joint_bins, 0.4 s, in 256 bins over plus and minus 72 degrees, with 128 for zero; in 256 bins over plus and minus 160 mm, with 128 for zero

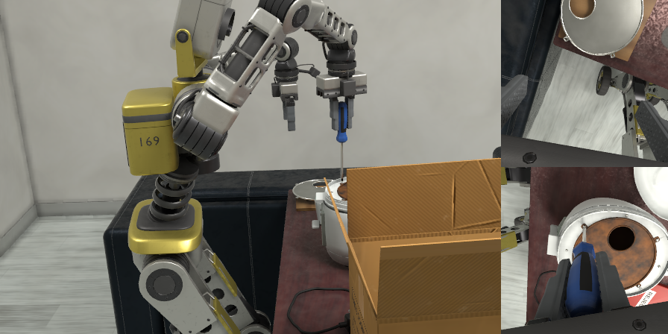R joints 143 -5 -129 90 -27 66 133, 380 38 324, -2 -2 -100, 97 26 -3, 24. L joints 132 98 -120 128 93 -103 31, 287 390 241, 0 0 -100, 0 -100 0, 110. Torso joints 396. Base. Camera 97 -1621 817, 3 94 -33, 100 -6 -7

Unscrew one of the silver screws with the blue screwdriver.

130 134 131 139 121 120 118 0 128 128 128 128 128 128 128 255 128 128 128 128
